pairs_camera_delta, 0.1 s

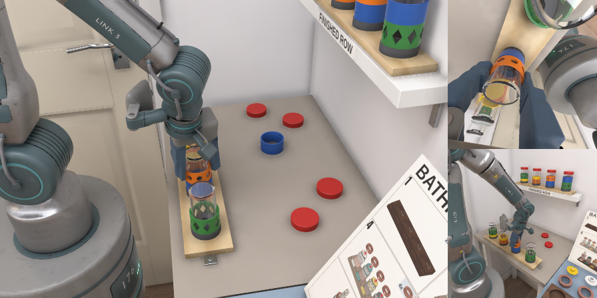R -82 44 893, -7 65 76, -93 24 -29, 55. Camera 639, -5 -80 -59

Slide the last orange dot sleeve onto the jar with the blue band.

position x=+0 y=+0 z=-1 rotation rx=-0.1 ry=-0.1 rz=+0.1 grip=+15
